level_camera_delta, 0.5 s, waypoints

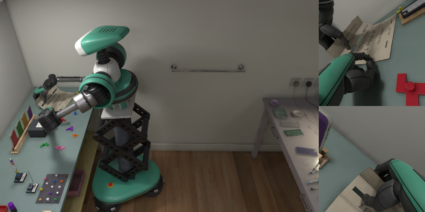R -865 1259 1680, -11 99 7, -99 -12 3, 30, tips 15 24 124, 21 68 125, 4 70 125, -13 70 122, -28 72 109. L -765 1330 1566, -8 96 25, 31 27 -91, 0, tips 33 -78 94, 29 -109 121, 5 -40 64, -10 -37 59, -22 -37 54. Base. Camera 1322, 0 61 79, 100 0 0

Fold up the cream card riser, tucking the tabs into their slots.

R499504508506494537501t500500500i500502500m500500500r500500500l500500500 L497513497495499498500t500500501i496510503m500500500r500500500l500501501 B500500500
